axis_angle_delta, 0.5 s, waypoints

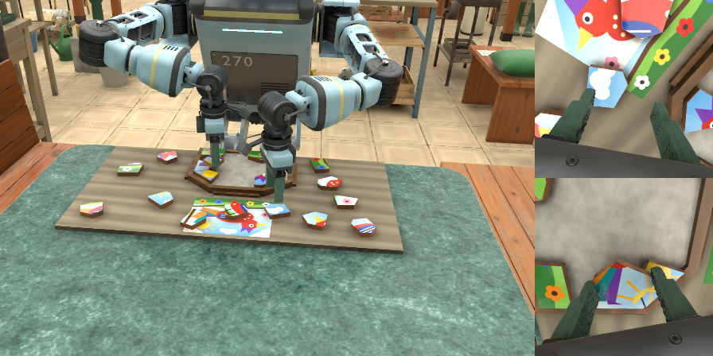R 426 -68 71, 0 0 -100, 97 24 0, 58. L 569 105 66, -1 0 -100, -93 -37 1, 61. Base. Camera 1633 176 716, -86 -7 -50, -10 100 2

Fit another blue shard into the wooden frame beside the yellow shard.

right position: -0.2 1.2 0.0; rotation: 0.00 0.00 1.00 15.9; gripper: 4.8
left position: 2.1 0.6 0.0; rotation: 0.23 -0.22 0.95 1.6
